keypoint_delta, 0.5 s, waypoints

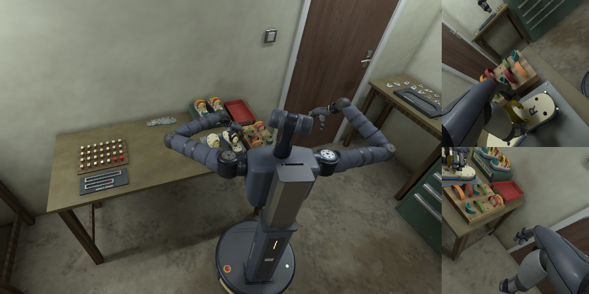R 599 974 1211, 0 100 0, -62 0 78, 82, tips 15 -2 124, 24 95 125, 6 95 125, -10 41 66, -21 39 59. L 132 1094 1188, 0 100 0, -94 0 -33, 42, tips 15 -18 124, 24 -74 125, 7 -75 125, -10 -43 56, -22 -42 51. Base. Camera 1143, 3 70 71, 100 -4 0

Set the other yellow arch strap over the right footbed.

R500500500497500504503500496t500500500i500500500m500500500r500500500l500500500 L500511500513500504485500495t501488498i499505499m500507498r500500500l500500500 B500500500
